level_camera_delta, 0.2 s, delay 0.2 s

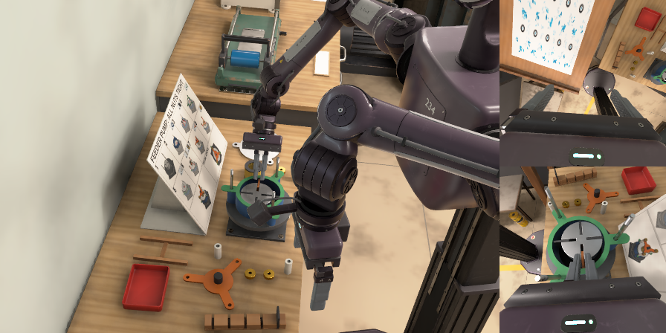R 68 1119 1231, -7 77 -64, -99 1 12, 9. L 117 704 561, 0 100 0, -14 0 99, 110. Base. Camera 1245, 2 66 75, 100 -4 0

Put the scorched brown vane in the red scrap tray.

R500503500499499501501 L500500500500500500500 B500500500
